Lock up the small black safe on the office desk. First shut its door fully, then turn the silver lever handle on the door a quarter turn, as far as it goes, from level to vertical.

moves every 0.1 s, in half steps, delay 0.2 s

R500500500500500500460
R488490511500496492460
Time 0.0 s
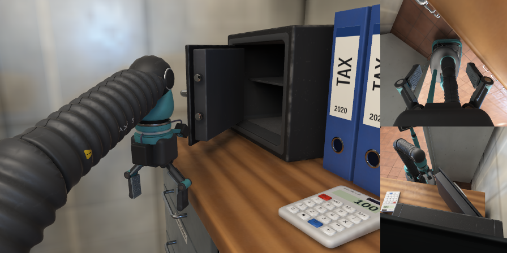C514 R482568381500600500587500451096e448546299

R472474531499492477460
R464464544500490466500
R465464548502488465460
R472464546502488465475
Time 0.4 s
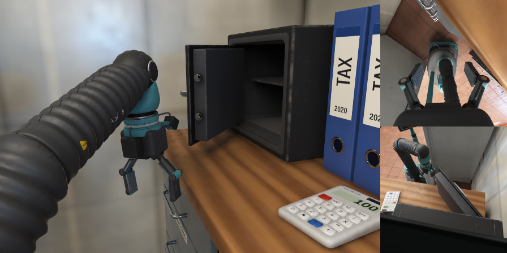C514 R477563387515599499588486455073e450546301

R476466547502488465500
R479468548501488467500
R485468550501488467500
R489468551500488465500
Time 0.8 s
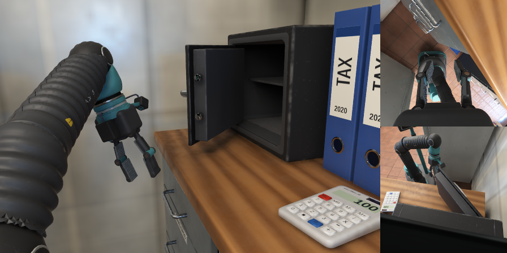C514 R472555397540592503586464463048e452545309

R493468552498490464500
R496468555498490464500
R500468556496490463500
R502468555494492463500
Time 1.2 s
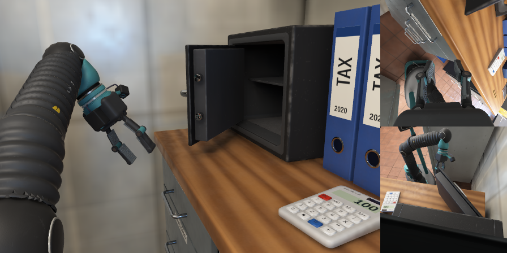C514 R470548409562579506576442470048e450546321

R506470558492494462500
R508470559492494462500
R510468559490494464500
R513466560490496464500
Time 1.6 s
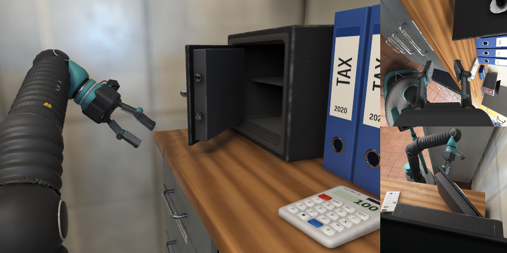C514 R471541421580560506559423477048e446548333

R515468563488496463500
R517468563488498463500
R520466564488500463500
R522466567486500462500
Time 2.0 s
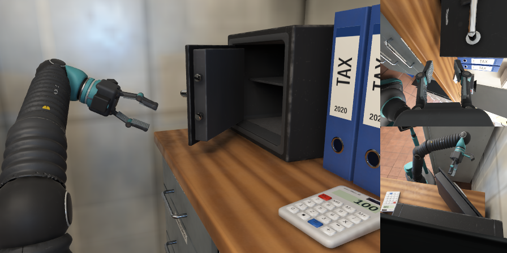C514 R473534434593538504538409486048e442552347

R524464566486500462500
R526462566486502462500
R529460565486502462500
R521470550490502470500
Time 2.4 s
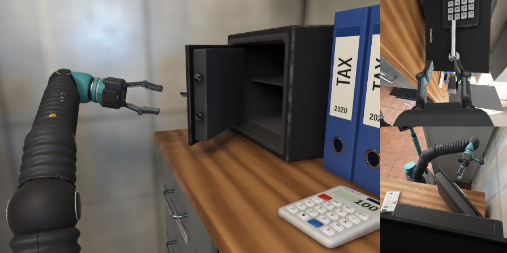C514 R478526448599513500513401496048e440560363

R512484522
hold
hold
hold
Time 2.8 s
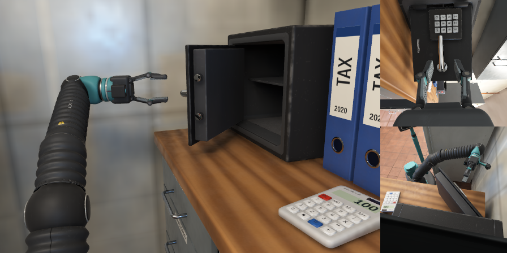C514 R480522454600500499500400500048e440565370

hold
hold
R504500501
hold
hold
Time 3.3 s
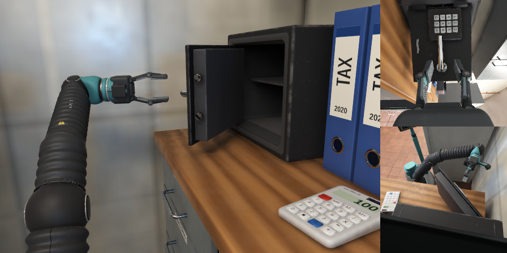C514 R481522454600500499500400500048e440565370

hold
R538506507500498500500
R575512514
R592512513
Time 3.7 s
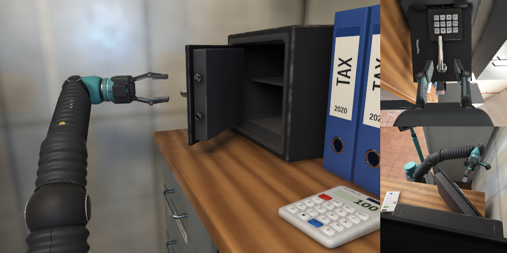C514 R481522455600500500500400500048e441564370

R583508510500498500486
R563502504
R539500501
R516500501
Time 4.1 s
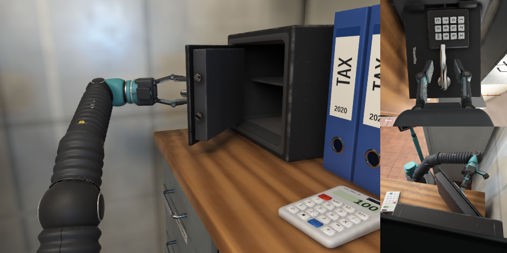C514 R500524457600500500500400500048e449563368

hold
hold
R500500500500500500466
hold
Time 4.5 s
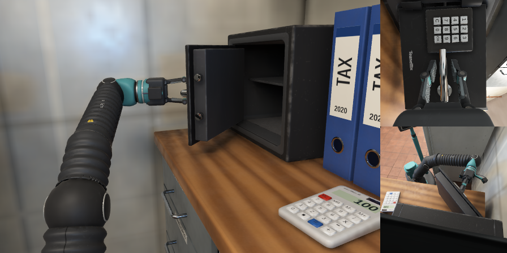C514 R503524457600500501500400500034e449563368

hold
hold
R502500499
R519498487500494500500
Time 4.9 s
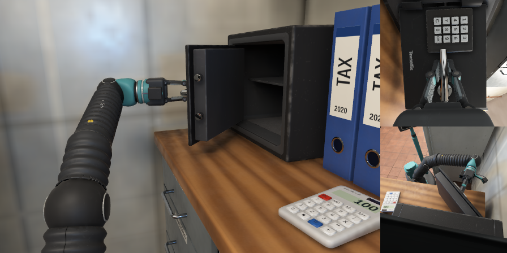C514 R503524457600500501500400500016e449563368

R540498472500486500500
R568500460500484500500
R586500457500484500500
R600500465500486500500
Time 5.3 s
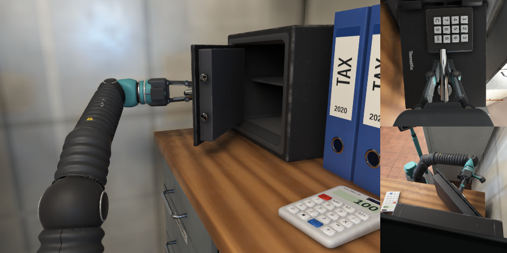C514 R507524454600500509500400500016e452555355

R599500477499486502500
R576500489499484502500
R547500495500486500500
R528500498500492500500
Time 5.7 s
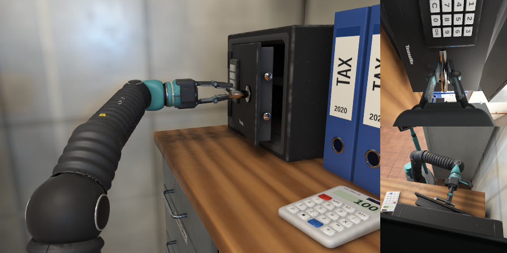C514 R527524447598500521500400500017e457550342

R523500499
R519500499
hold
hold
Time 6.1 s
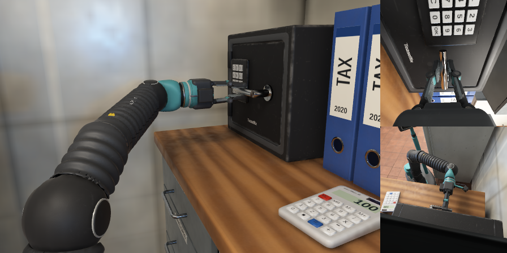C514 R531524447596500527500400500016e458550340

R515508500485502495500
R512518501469502491500
R511526499459502490500
R511534497457504489500
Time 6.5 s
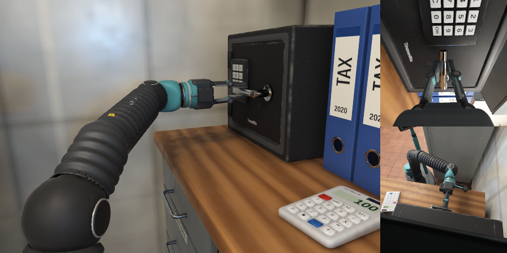C514 R531525447596499527496400508018e458549339

R512534495457504489500
R512532493457502491500
R513532491457502491500
R514530489457504491500
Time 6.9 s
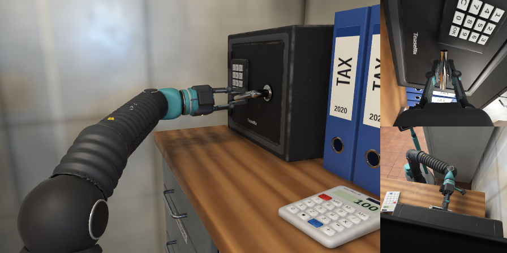C514 R532529446596498527489407535017e458549337

R515530486457504491500
R515528484457504491500
R516526482457504489500
R516524482459504490500
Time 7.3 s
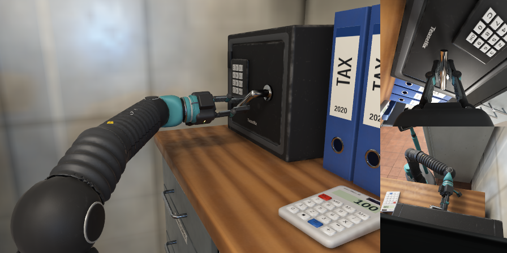C514 R532534444596499528482421559017e457548334

R516522480459504492500
R517520478459504492500
R516518475457504489500
R516516475457504489500
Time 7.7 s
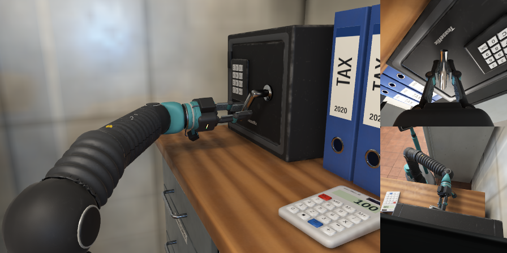C514 R533537441596499528477441578017e457547331

R516514474459504490500
R516512474460504488500
R517510472458504487500
R517508472458504487500
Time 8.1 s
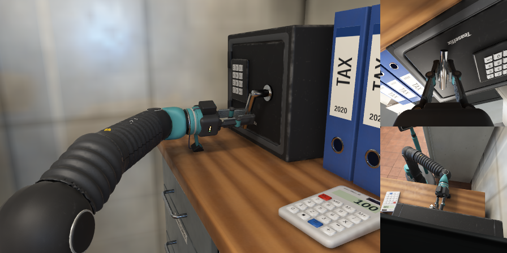C514 R534540437596500528473467590018e456547327

R517506472460506488500
R517502470460506488500
R517500470460506488500
R517498472462504489500
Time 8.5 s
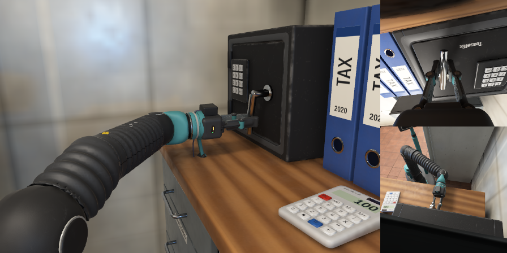C514 R535541432596500528472495596018e456546323

R515498477473504492500
hold
hold
R512498487494506498524
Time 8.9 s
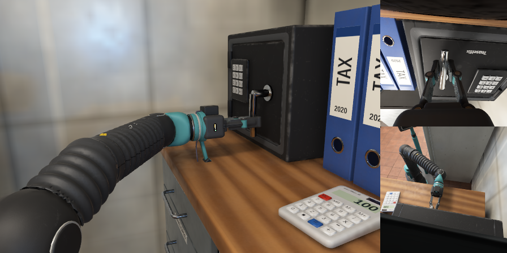C514 R536541430596500528472512595019e455546321

R513498485
hold
hold
R502500499
R498500501
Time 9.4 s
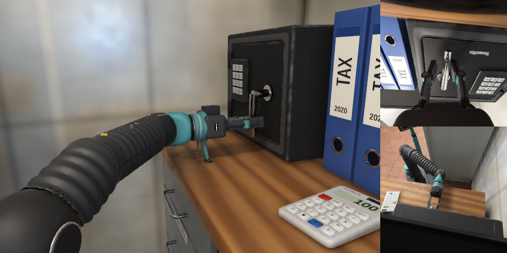C514 R538541428597500526474513596043e455546320

R491500502500500500524
R468500497506500502500
R442500491512500503500
R417500484513500504500
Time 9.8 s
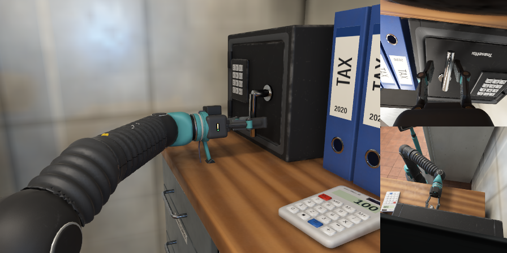C514 R536541428597500526474513596059e455546320

R404502480513500504500
R408498479512500503500
R428500483510502503500
R459500490
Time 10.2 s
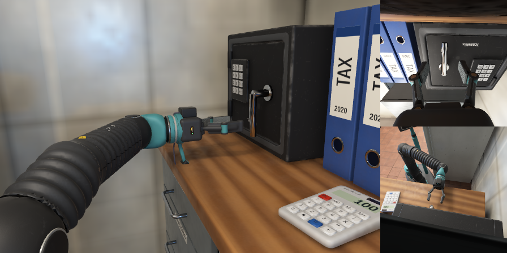C514 R518541425596500527473503596067e453545313

R486502498
hold
R500500500
hold
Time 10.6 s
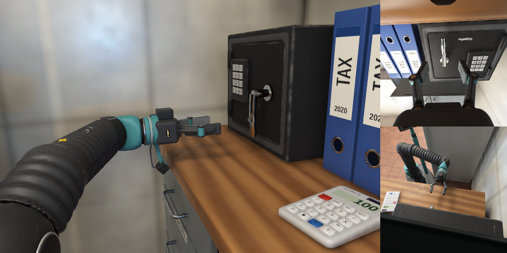C514 R510541424597500526474500597067e452545312

hold
hold
R498500499
hold
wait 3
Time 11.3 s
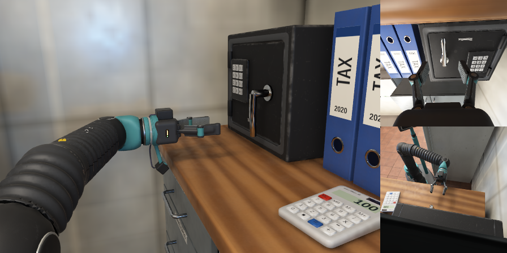C514 R510541424597500526474500597067e452545312

hold
hold
hold
hold
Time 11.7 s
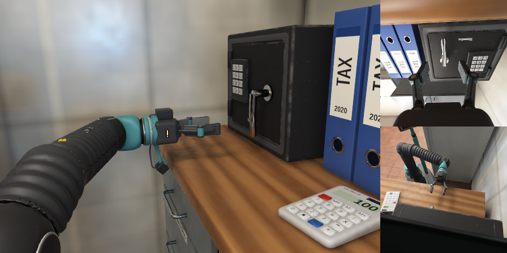C514 R510541424597500526474500597067e452545312

hold
hold
hold
hold
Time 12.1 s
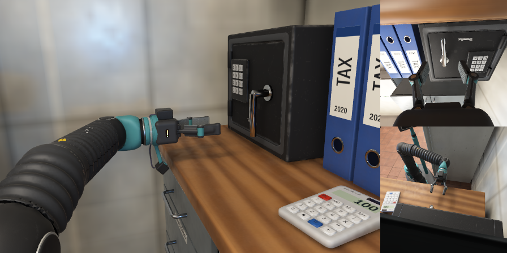C514 R510541424597500526474500597067e452545312

done
